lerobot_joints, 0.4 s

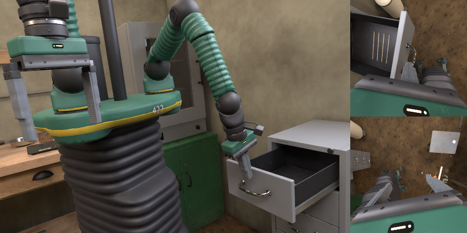R joints 31 5 -5 119 1 57 -36, 338 -397 414, 0 0 -100, 0 -100 0, 110. L joints -28 55 -10 110 -19 17 20, 451 127 119, 8 23 -97, -35 -90 -25, 0. Torso joints 760. Base. Camera 747 -616 480, -60 78 -17, 80 59 -11
{"right_j1.pos": 30.7, "right_j2.pos": 4.8, "right_j3.pos": -4.8, "right_j4.pos": 118.6, "right_j5.pos": 0.5, "right_j6.pos": 56.7, "right_j7.pos": -35.7, "right_grip.pos": 100, "left_j1.pos": -28.1, "left_j2.pos": 55.2, "left_j3.pos": -10.5, "left_j4.pos": 109.8, "left_j5.pos": -19.3, "left_j6.pos": 17.0, "left_j7.pos": 19.5, "left_grip.pos": 0, "t1.pos": 759.9, "forward.pos": 0.0, "left.pos": 0.0, "turn_left.pos": 0.0}

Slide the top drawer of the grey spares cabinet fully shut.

{"right_j1.pos": 30.6, "right_j2.pos": 4.8, "right_j3.pos": -4.7, "right_j4.pos": 118.5, "right_j5.pos": 0.4, "right_j6.pos": 56.7, "right_j7.pos": -35.5, "right_grip.pos": 100, "left_j1.pos": -22.2, "left_j2.pos": 57.3, "left_j3.pos": -11.2, "left_j4.pos": 108.5, "left_j5.pos": -21.1, "left_j6.pos": 14.5, "left_j7.pos": 15.6, "left_grip.pos": 0, "t1.pos": 759.9, "forward.pos": 0.0, "left.pos": 0.2, "turn_left.pos": 0.0}
